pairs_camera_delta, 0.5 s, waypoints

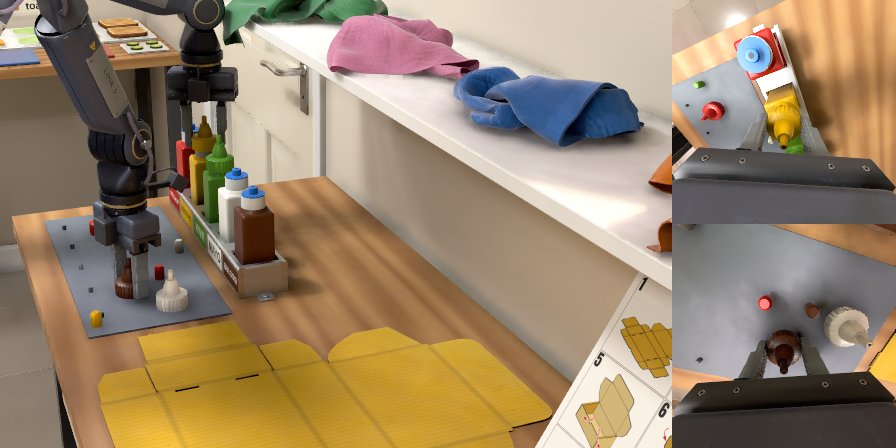R -305 89 1538, -1 93 38, 67 28 -69, 44. L -221 -143 1748, -1 93 38, 100 3 -6, 43. Base. Camera 678, 0 -93 -37

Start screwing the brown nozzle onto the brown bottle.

R: position x=+1 y=-20 z=-8 rotation rx=-0.4 ry=-0.3 rz=-0.2 grip=-10 | L: position x=-1 y=+6 z=+2 rotation rx=-0.7 ry=+62.9 rz=+25.6 grip=-10 | base forward=+0 left=+0 turn_left=+0.0
